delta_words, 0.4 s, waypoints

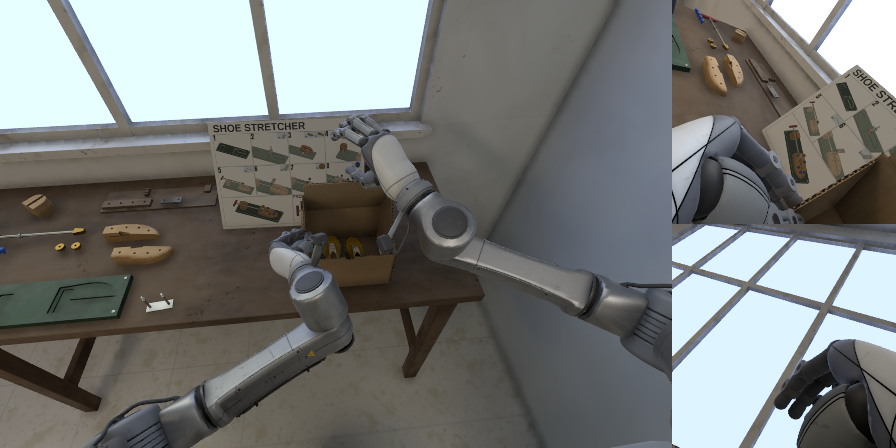R 17 377 502, -54 42 73, -25 -91 34, 53, tips 13 16 134, 25 85 136, 7 85 135, -11 86 131. L -73 576 467, 30 44 85, 95 -19 -23, 0, tips 17 -41 135, 25 -57 135, 7 -58 136, -11 -57 131. Base. Head -7 49. Camera 754, 0 75 66, 100 0 0

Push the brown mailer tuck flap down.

R down 16 near 5 close 1t500500500r500499500 L right 0 tipaway 0t502482493i500503499m499507497r500504498 B500500500
